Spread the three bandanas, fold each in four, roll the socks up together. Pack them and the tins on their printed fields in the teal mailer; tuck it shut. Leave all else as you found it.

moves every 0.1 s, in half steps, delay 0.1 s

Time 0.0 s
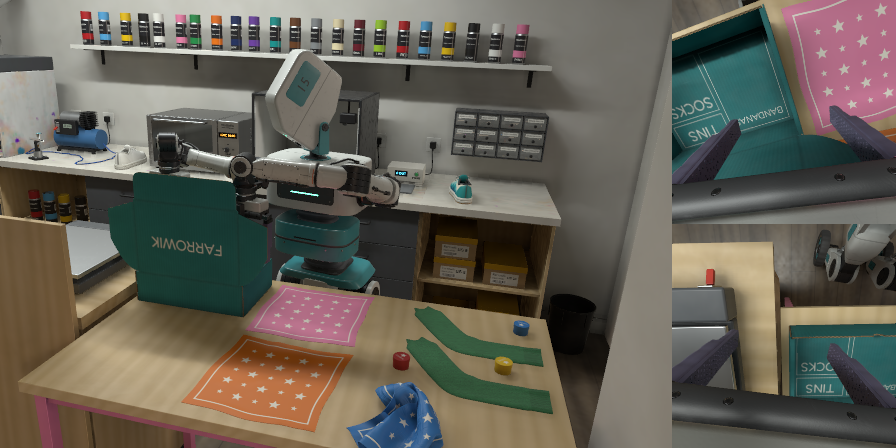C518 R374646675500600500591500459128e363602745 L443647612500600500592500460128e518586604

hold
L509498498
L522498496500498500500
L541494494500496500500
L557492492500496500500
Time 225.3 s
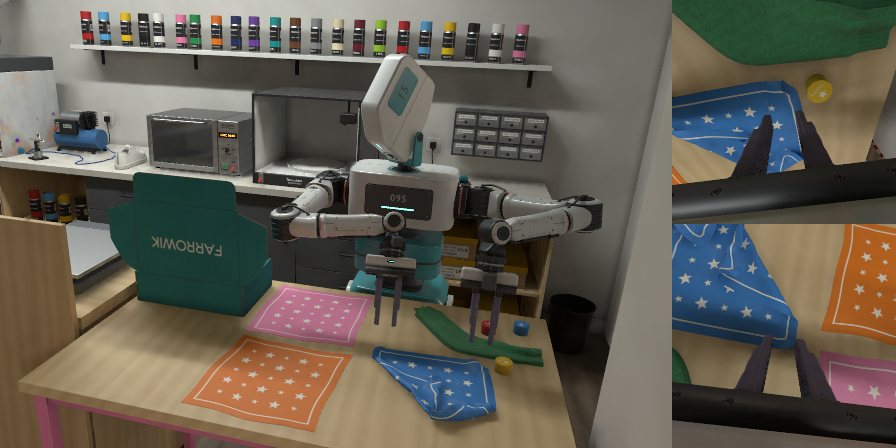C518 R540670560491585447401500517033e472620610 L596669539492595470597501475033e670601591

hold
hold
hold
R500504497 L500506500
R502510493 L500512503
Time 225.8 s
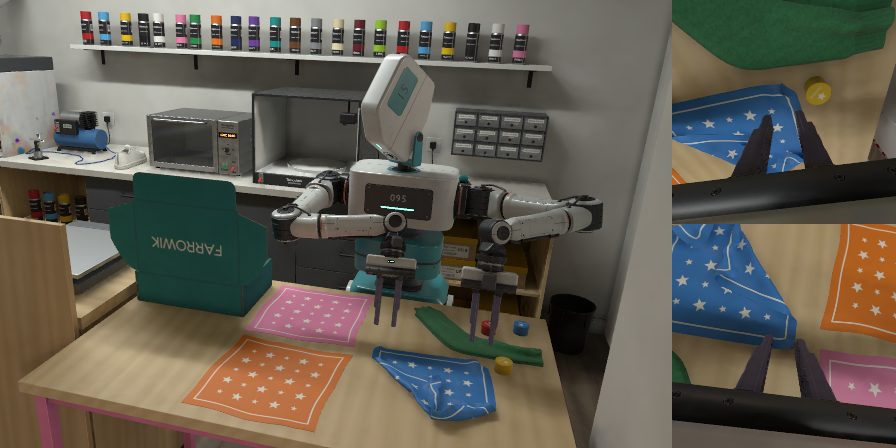C518 R540670560490585447402500518033e473620609 L597669540492595470596500473033e670601592

R501516489 L500518503
R502518486 L500522503
R502522483 L500528503
R501526484 L500532503
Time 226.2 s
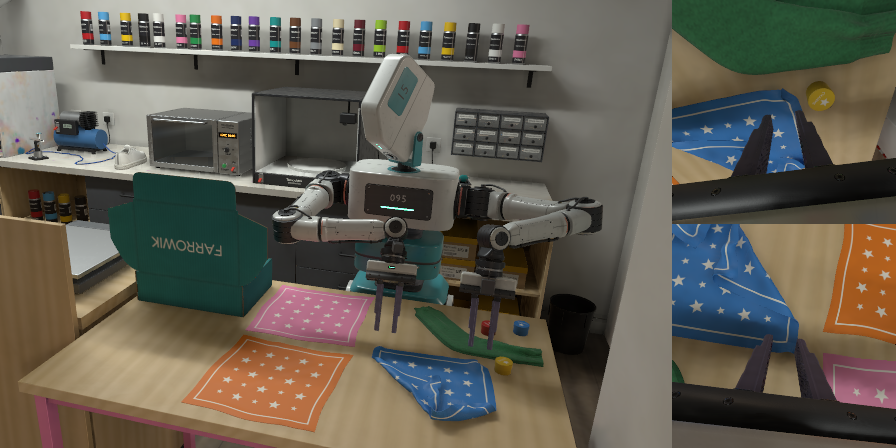C518 R540674557490585448402500519033e474622609 L596673541492595470596500473033e670602591

R500530487502500499500 L500536503
R501532489 L500534503
R502528493 L500532503
R500524497 L500526503
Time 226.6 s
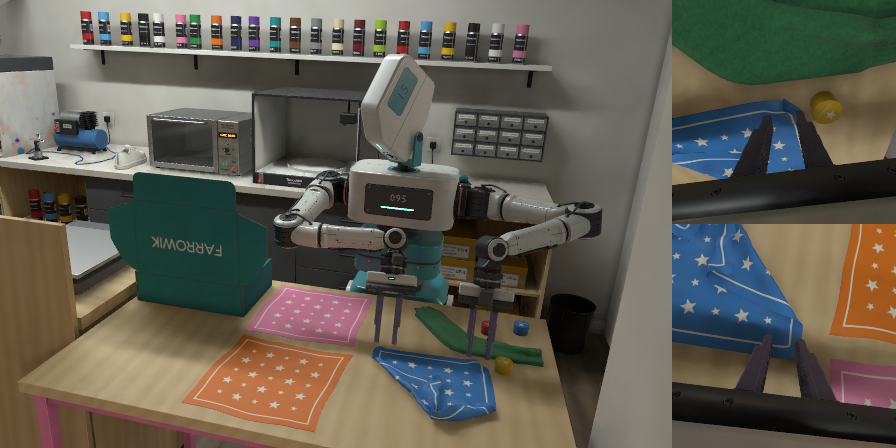C518 R540680554490585448402500519033e474625610 L596681541492595470596500473033e670605591

R499520498 L500520503
R499514498 L500512500
R500506500 L500506500
hold
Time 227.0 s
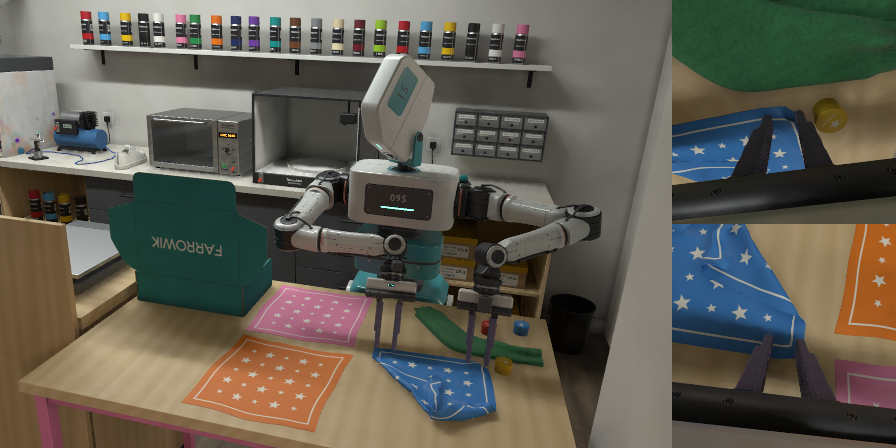C518 R540684554490585448402500519033e475627610 L596685542492595470596500473033e670606591

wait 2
L500504500
L500506500500500500494
L497506500
L496506501500500500490
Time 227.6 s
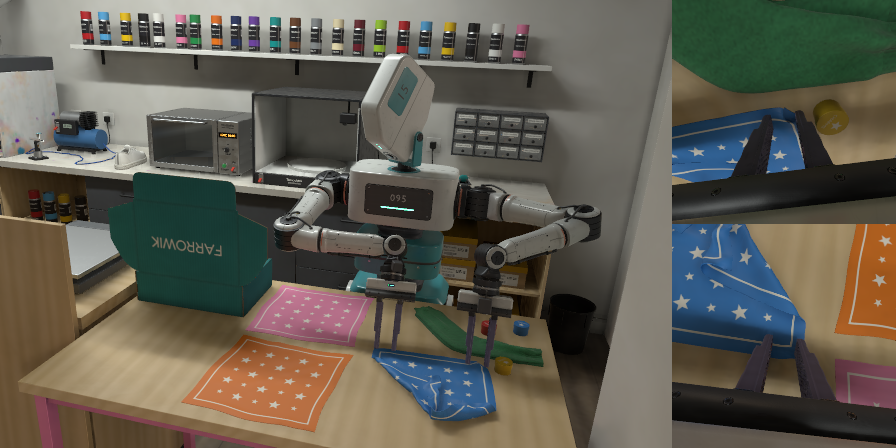C518 R540684554490585448402500519033e475627610 L596685542492595470596500473033e670607590

L496508501
L496508501500500500490
L497508502500500500495
L497508502500500500490
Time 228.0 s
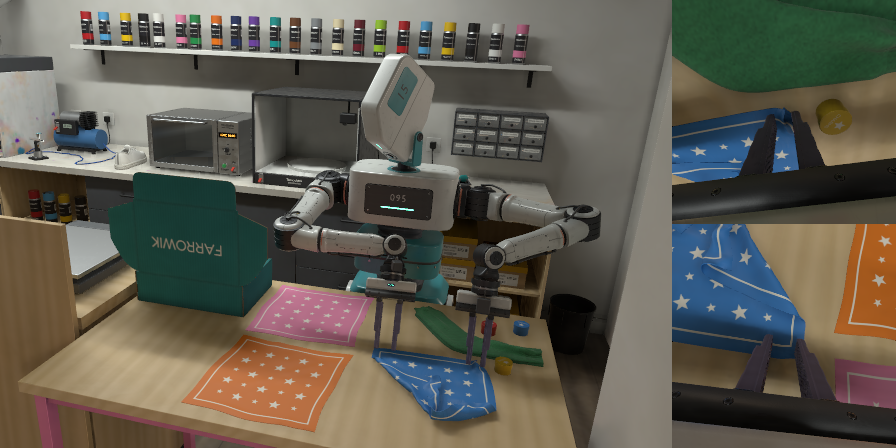C518 R540684554490585448402500519033e475627610 L595685542491595470596500473023e669607590

L497508502
L497508502502500499494
L492508503502500499494
L491508504
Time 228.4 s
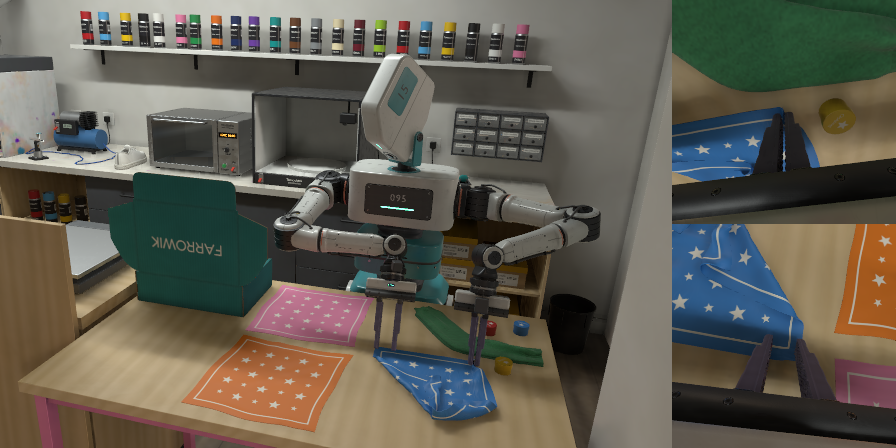C518 R540684554490585448402500519033e475627610 L594685542491595470596500473004e669607590

L492508503
hold
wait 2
R500502500
R500506500
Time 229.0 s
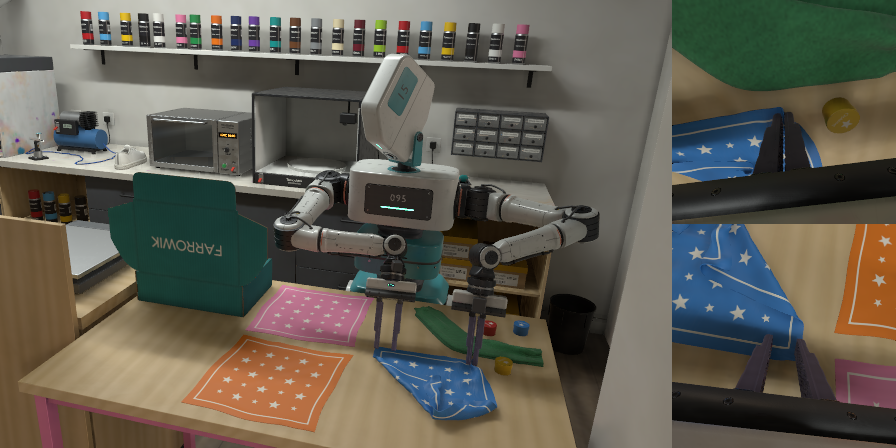C518 R540684554490585448402500519033e475627610 L593685542492595470596500473004e668607589

R502508499500500500495
R503510498
R504510499501500502490
R504510499
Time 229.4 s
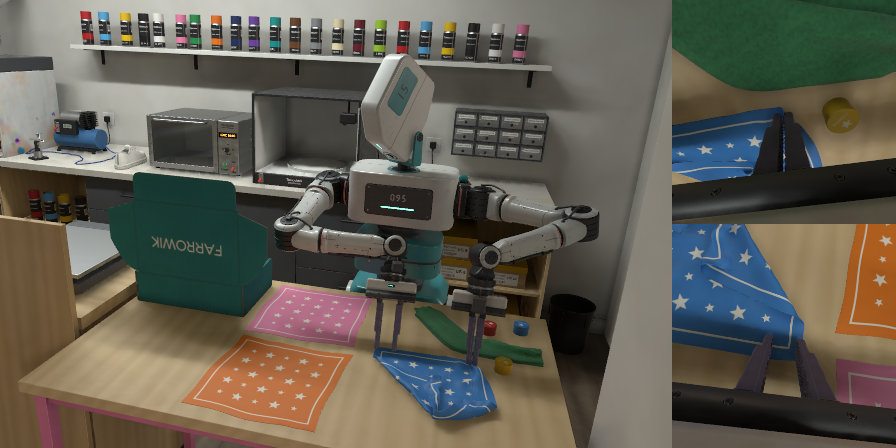C518 R541684554490585448402500519032e475628610 L593685542492595469596500473004e668607589

R504510499502500499495
R507510500502498499500
R507510500503498500496
R507510500
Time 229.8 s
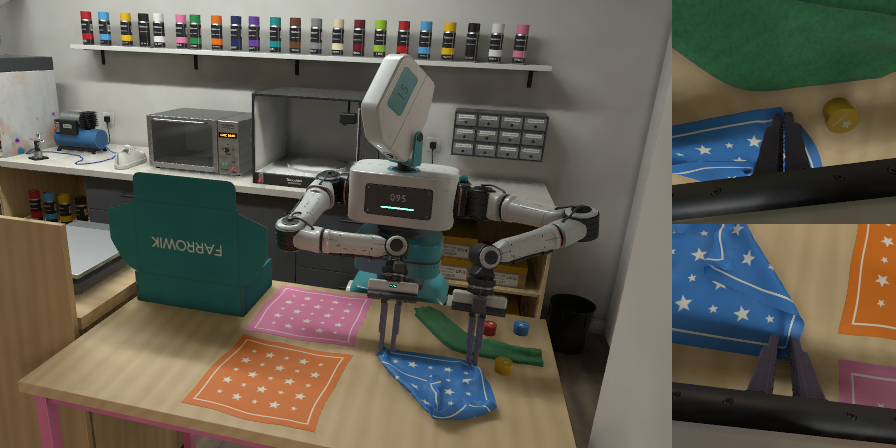C518 R542684554490585448402500518018e476628610 L593685542492595469596500473004e668607589

R509510498502500499493
R512510499500500500493
R512510499
hold
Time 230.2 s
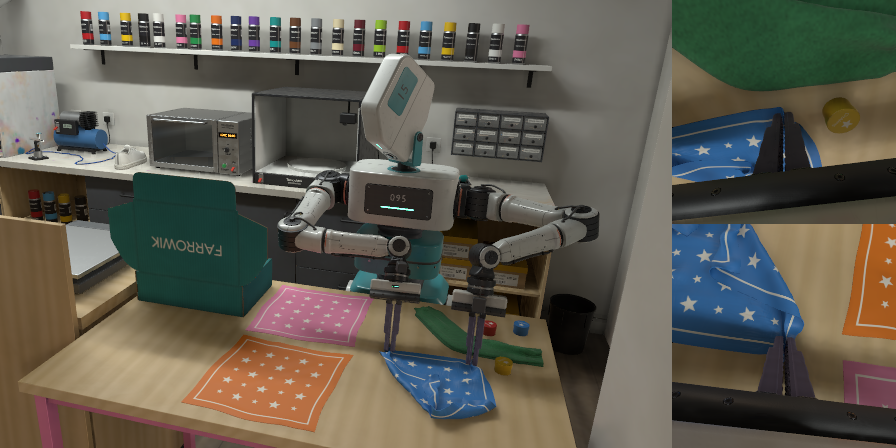C518 R543684553490584447402500518004e478628609 L593685542492595469596500473004e668607589

R503510500502500499495
hold
hold
hold
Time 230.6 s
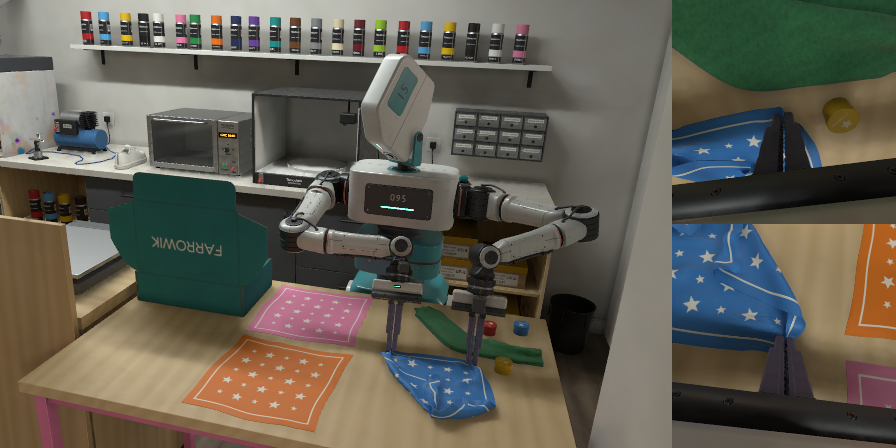C518 R544684553490584447402500519002e478628609 L593685542492595469596500473004e668607589

R500498500 L498498501
R500486497 L499484498
R500468493 L497466492500500500495
R498452491 L497450490
R497442490503500500500 L497440487
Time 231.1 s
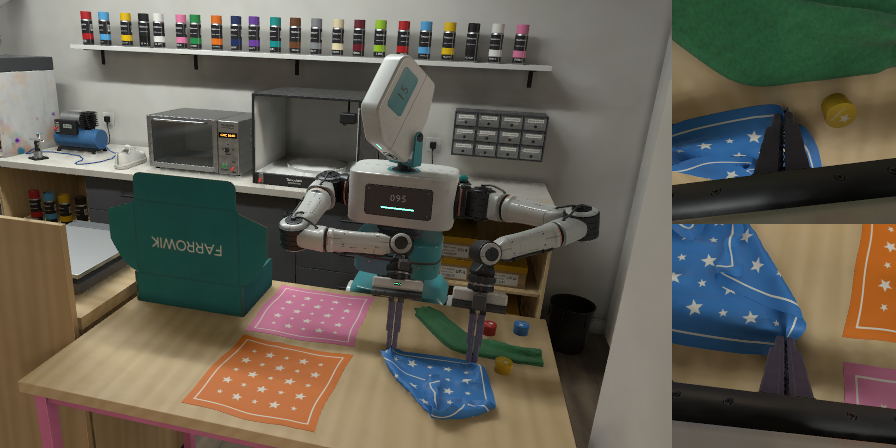C518 R544681553490585448402500518002e478626608 L593682542492595470596500473003e668605589

R497436487 L498436484
R497434487500500500500 L497434482
R495434484 L495434481498500501500
R494434479497500500500 L493434478496500501500e492470499
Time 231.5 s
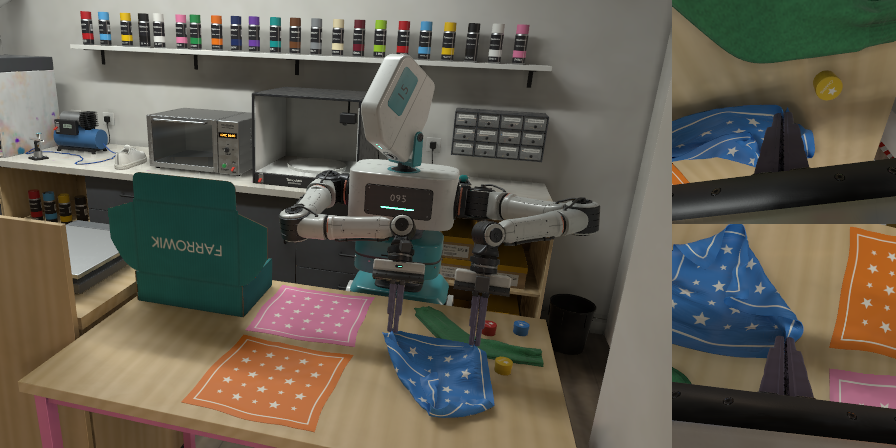C518 R543667550490585449402500518002e479619607 L592668538492595470596500473002e667601588

R495434476496500501500 L493434475496500501500
R493436478496500501500 L493434475496500501500
R493436478496500501500 L494436472494500502500
R495436476496498501500 L494436472491500502500
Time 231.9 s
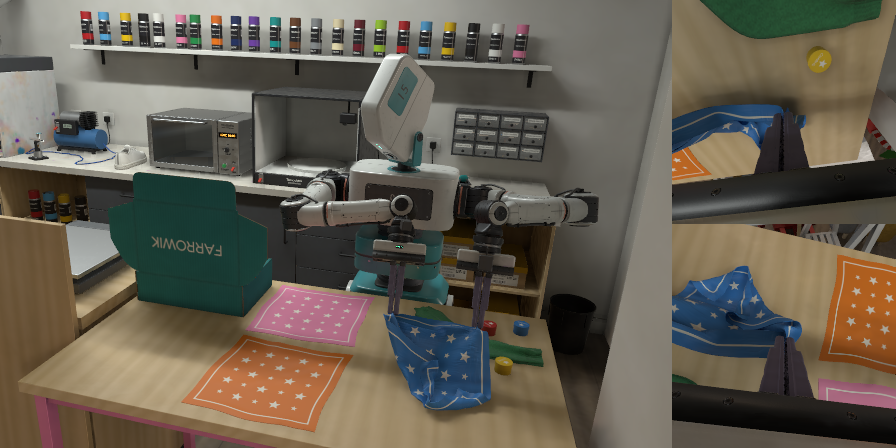C518 R542653545490584447402500519002e480611607 L591653533490594467596500473002e665595588

R493434475496500501500 L494434472493498500500
R495434476496500501500 L492434473494498502500
R493436478496500501500 L492434476494500502500
R494434479 L495434476
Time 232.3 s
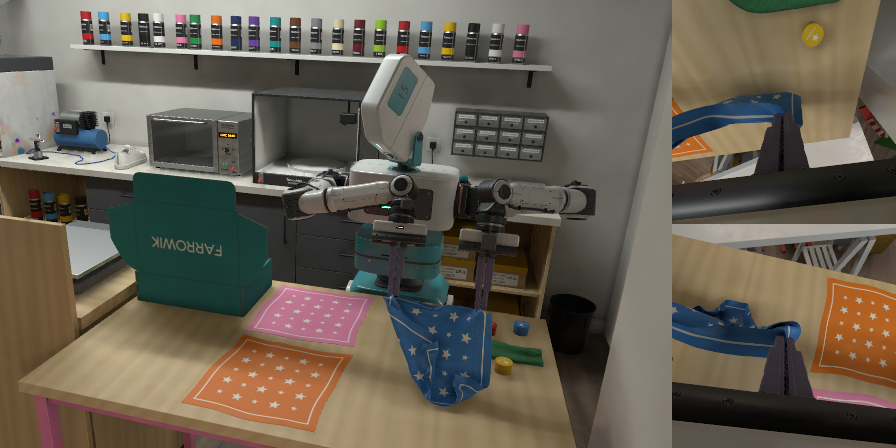C518 R541638540490583445402500518002e482603606 L589638527489592463596501474002e661591587

R494432482497500500500 L494432479496500501500
R495432484 L497432482e480466500
R497434487 L497434487
R496432488 L497434487
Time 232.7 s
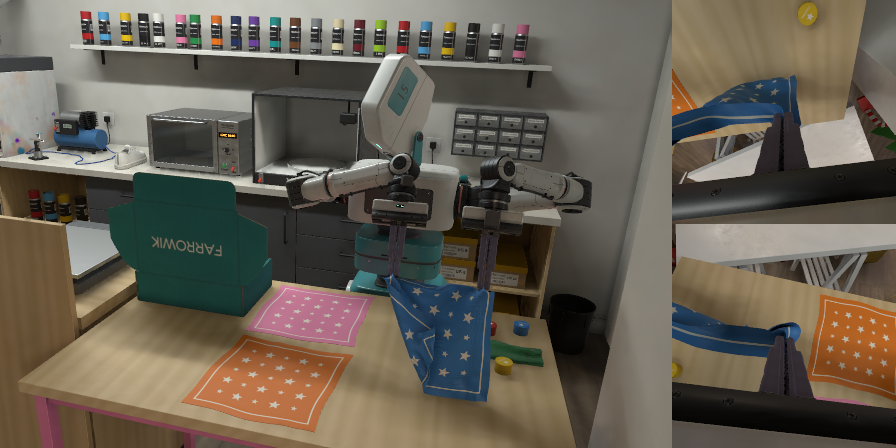C518 R539623536489582443402500518002e484595607 L588623523488591460596501474002e657585586

R496432488 L497434487
R497438490 L497438490
R497446490 L496444491
R498460491 L497460492
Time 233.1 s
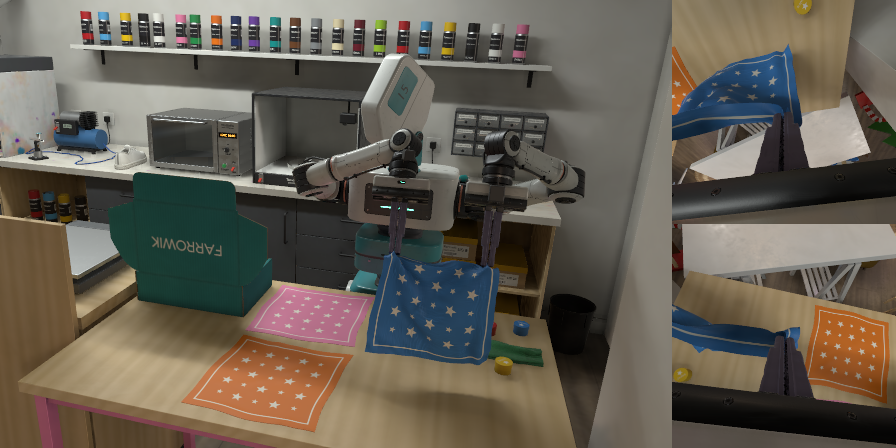C518 R539609533490582443402500518002e489586609 L587609520488591460596501473002e651579586

R498474494 L501474494
R500486497 L500488497
R500496500
hold
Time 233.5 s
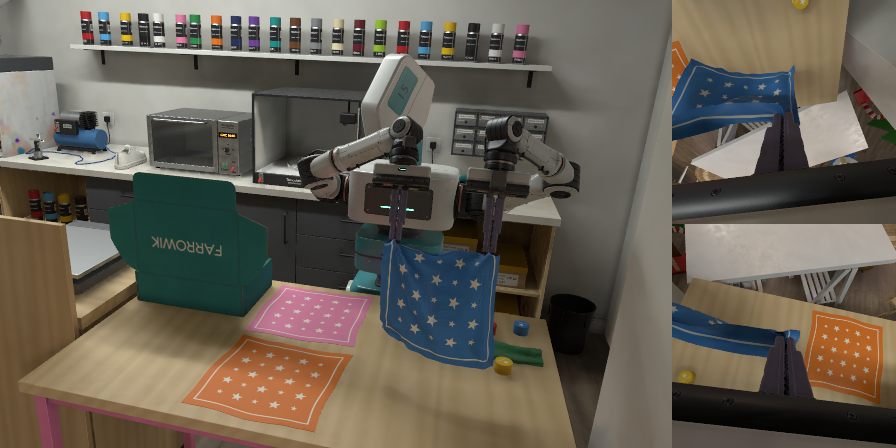C518 R538602532489582443402500518002e492582610 L587602519488591460596501473002e648576586

hold
hold
hold
hold
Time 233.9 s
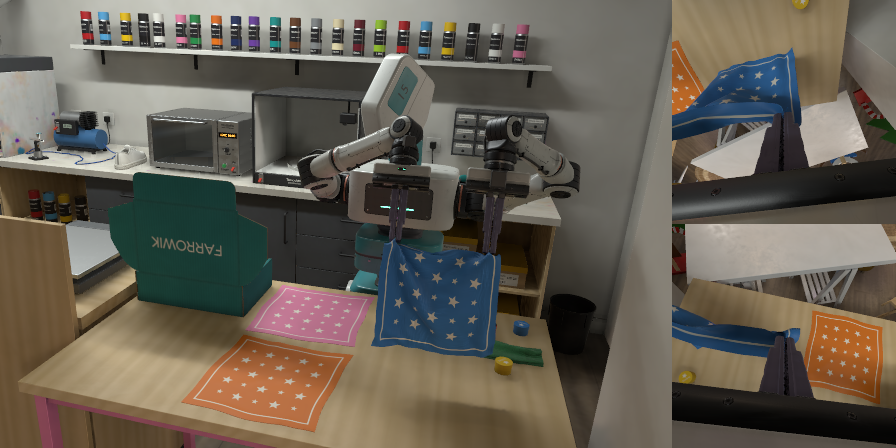C518 R538602532489581443402500518002e491582610 L587603519488591460596501473002e648576586

hold
hold
hold
hold
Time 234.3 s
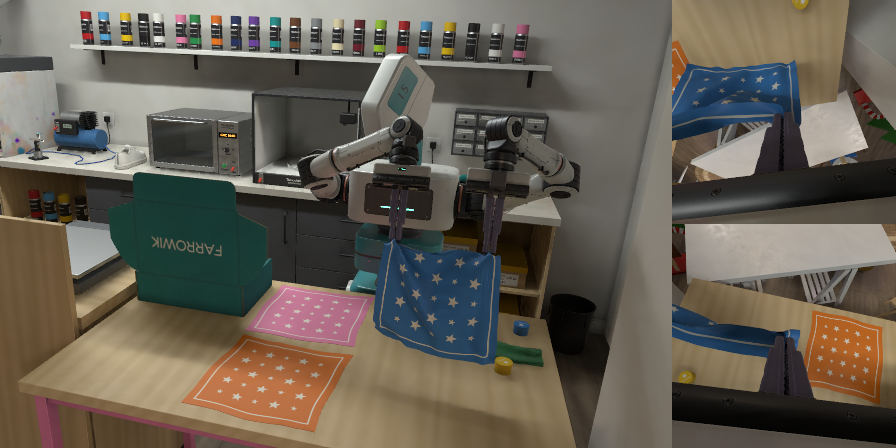C518 R538602532489581443402500518002e491582610 L587603519488591460596501473002e648576586

hold
hold
hold
hold
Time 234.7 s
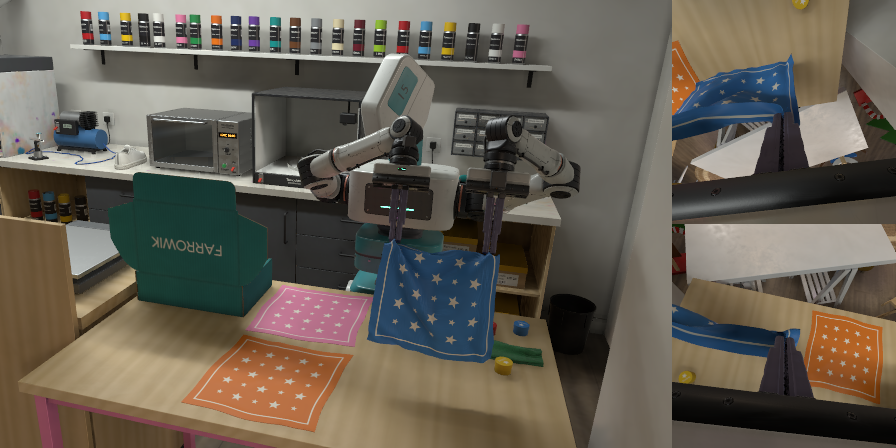C518 R538602532489581443402500518002e491582610 L587603519488591460596501473002e648576586

hold
hold
hold
hold
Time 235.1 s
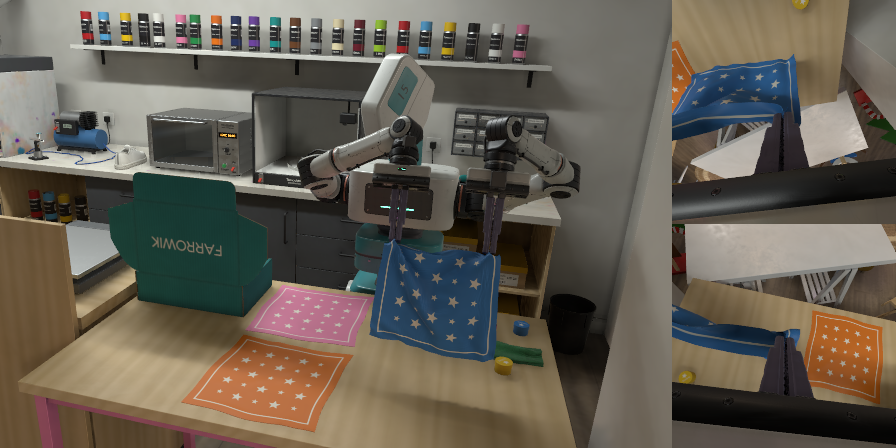C518 R538602532489581443402500518002e491582610 L587603519488591460596501473002e648576586

hold
hold
hold
hold
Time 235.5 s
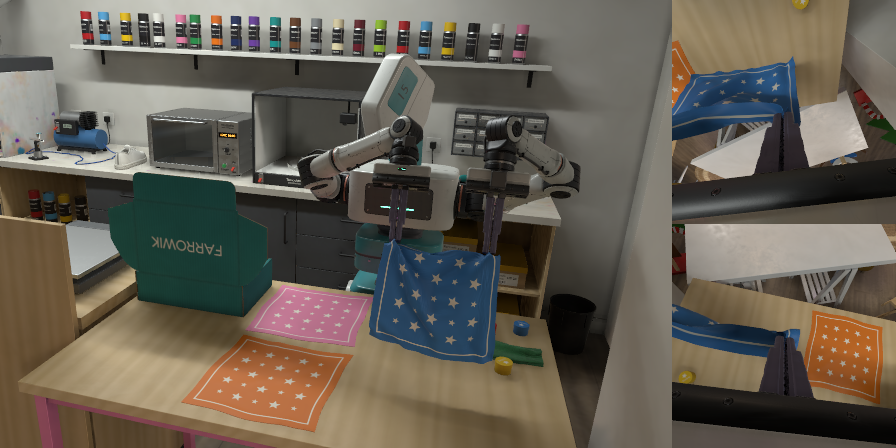C518 R538602532489581443402500518002e491582610 L587603519488591460596501473002e648576586

hold
hold
hold
hold
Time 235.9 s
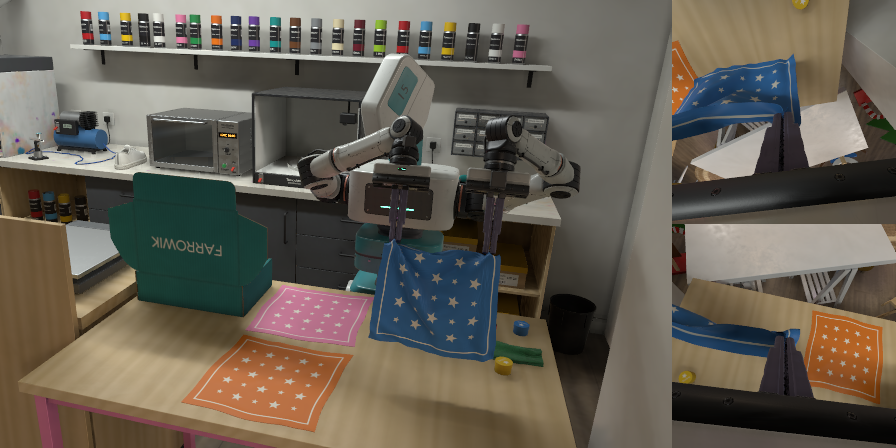C518 R538602532489581443402500518002e491582610 L587603519488591460596501473002e648576586

hold
hold
hold
hold
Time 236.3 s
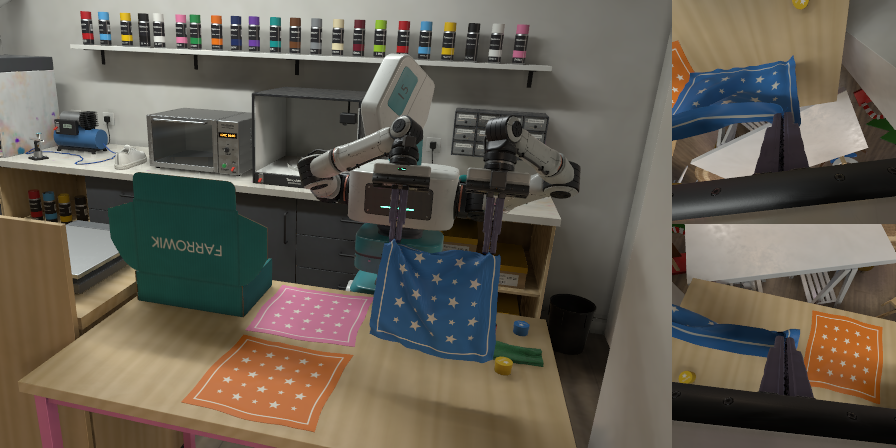C518 R538602532489581443402500518002e491582610 L587603519488591460596501473002e648576586

hold
hold
hold
hold
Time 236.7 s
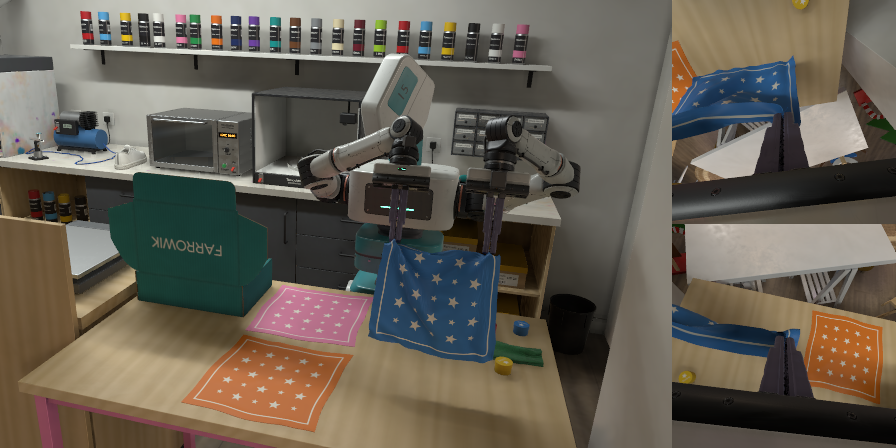C518 R538602532489581443402500518002e491582610 L587603519488591460596501473002e648576586

R502502506 L502500506
R504504515 L504502515
R507504525 L507504525
R509506531e485496504 L509508531
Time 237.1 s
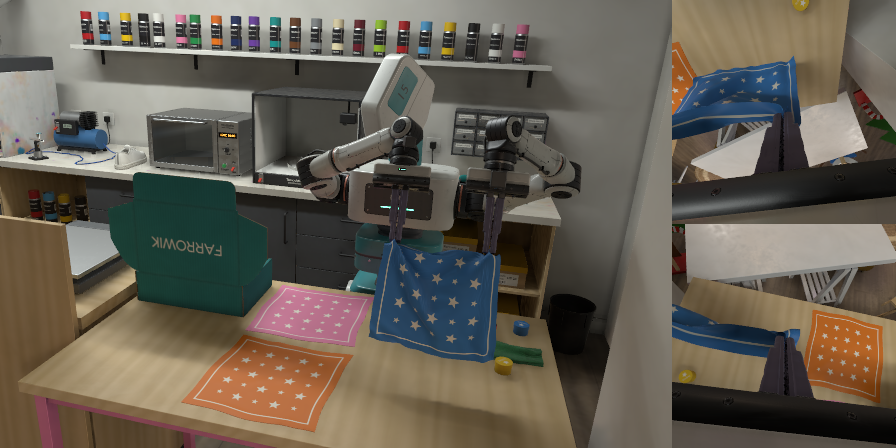C518 R539603534489581443402500518002e491583610 L587603520488591460596501474002e649576586

R510510540e482486509 L513510540
R513512550e480478513 L514512547
R514512555e478472517 L513512553
R514512555e482468519 L514512555
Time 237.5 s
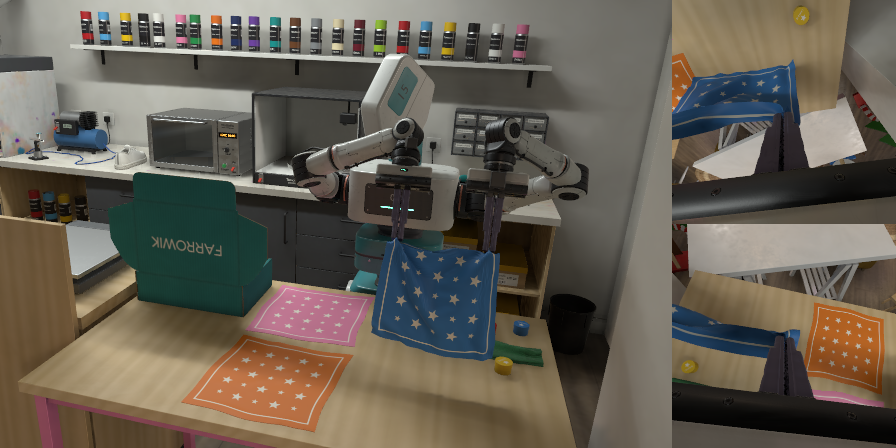C518 R541605542489581442402500518002e486580611 L590605529488591459596500474002e656578589

R514512555e486472518 L516514553
R514514555e489472519 L515514552
R513516550e491480514 L513516550
R511518544 L511518544
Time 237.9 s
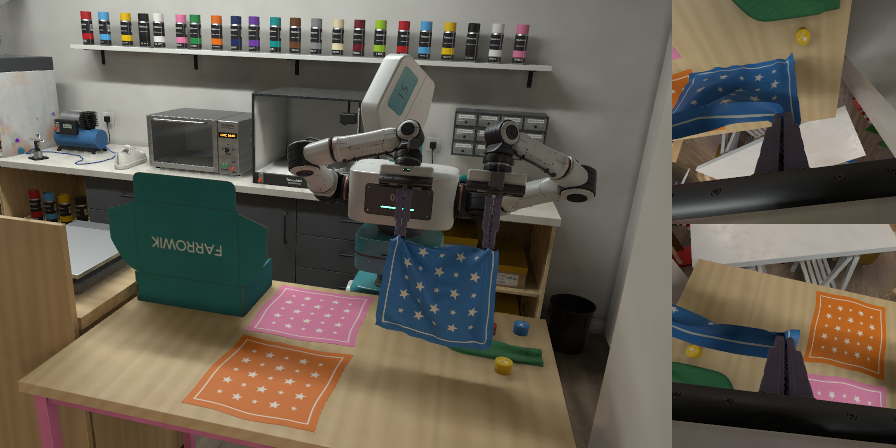C518 R544607555489581442402500518002e483574616 L593608541488591459596500474002e663580593

R508522534 L510522533499500498500
R507526522500500500500 L507528522
R505532514 L503532513
R502534506 L501534504
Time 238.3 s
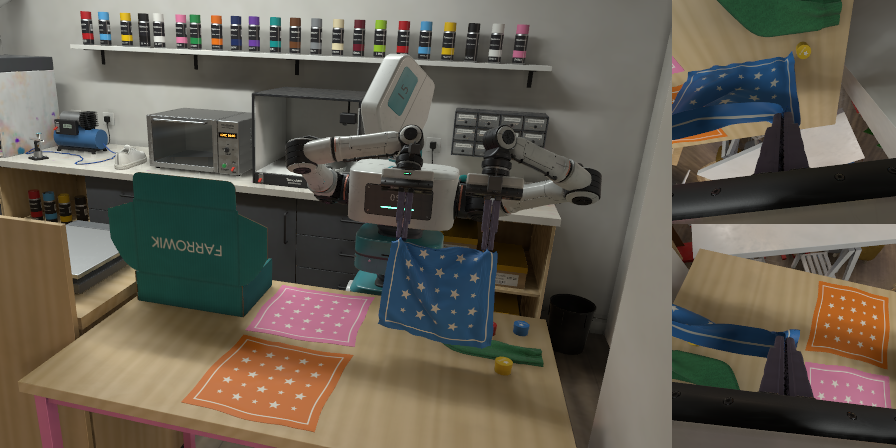C518 R546612562489581442402500518002e482574616 L595613549489590459596500473002e668583596

R498534497 L499534496
R496534488 L497534490e506508501
R494532479 L495532481
R494528472 L492528473
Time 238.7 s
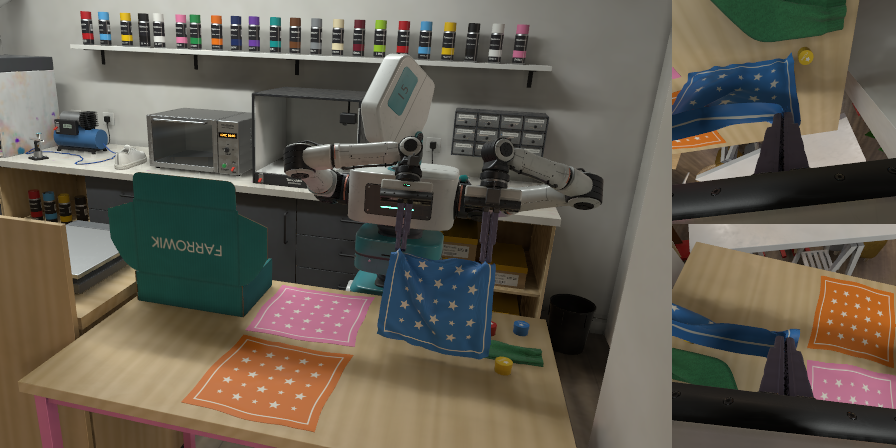C518 R546620562489581443402500518002e480577615 L595620548489591459596500474002e670586596

R492526466 L490526467
R489524463 L490524460
R488522459 L489522456
R488520454 L488520454
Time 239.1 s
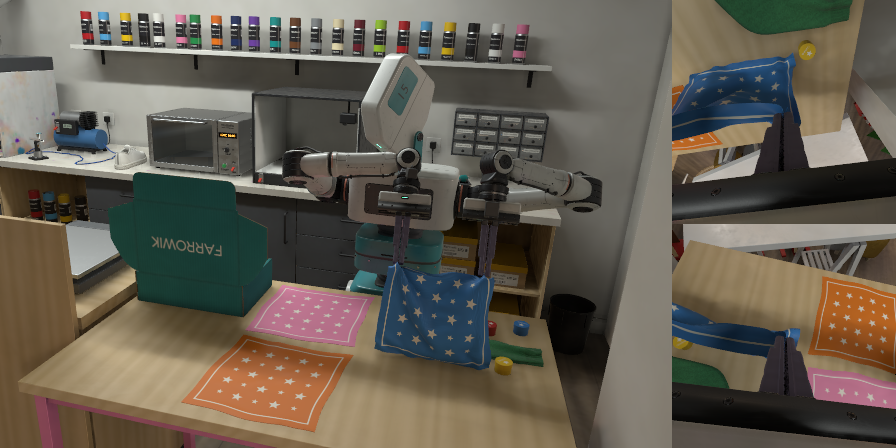C518 R544626555489581443402500518002e480581613 L593626541489591459596500474002e668587593

R488522454 L488520454
R488520454 L488520454
R488520454 L488520454
R489522456 L489520456
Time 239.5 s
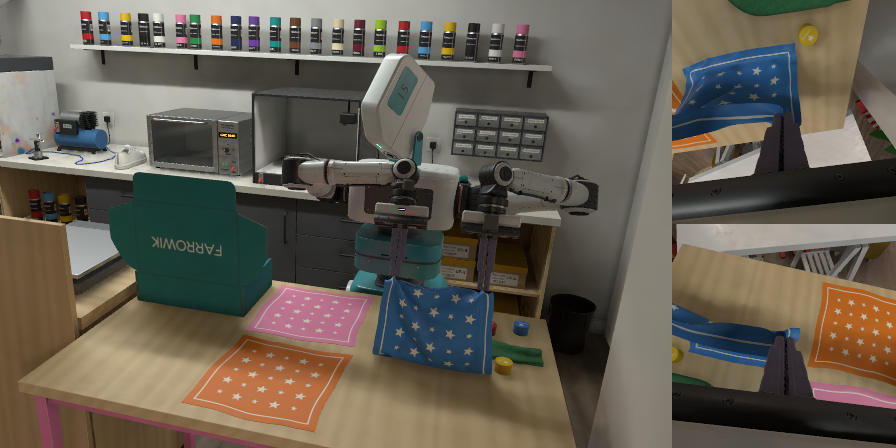C518 R541631545489581443402500518002e480585611 L590631531489591459596500474002e663589589

R489522456 L487522457e479500486
R487522457 L487522457
R487520457 L487520457
R488522459 L488524459
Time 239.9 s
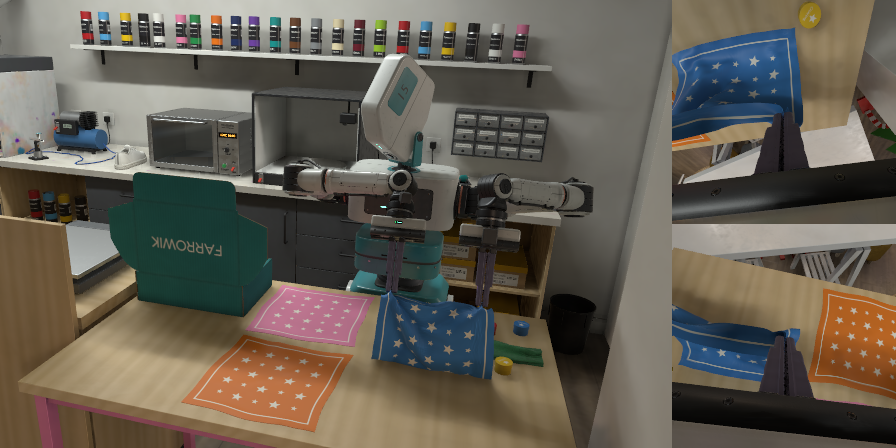C518 R539636535489581443402500518002e481589610 L588636521489591459596500474002e659589586

R490526460 L491526459
R490526460 L490526460
R490526460 L490526460
R489526463 L488526461
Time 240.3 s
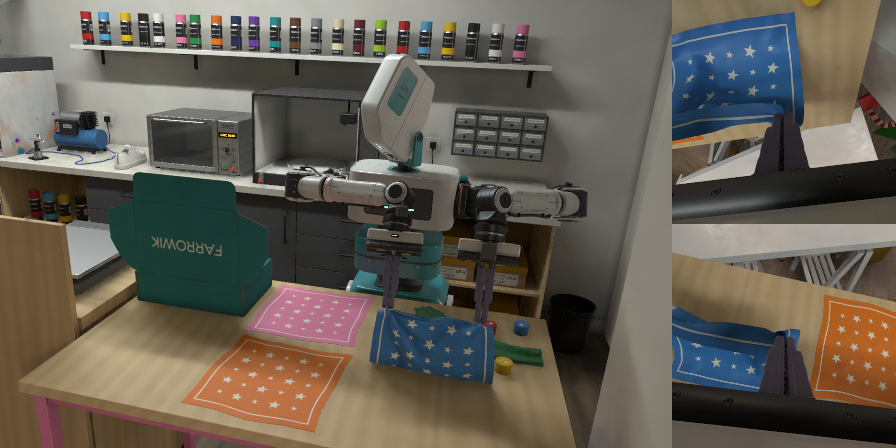C518 R536641526489581443402500518002e483593608 L585641512489591459596500474002e653591582

R490528464 L489526463
R490528464 L490526464
R489526463 L490528464
R490526464 L490526464
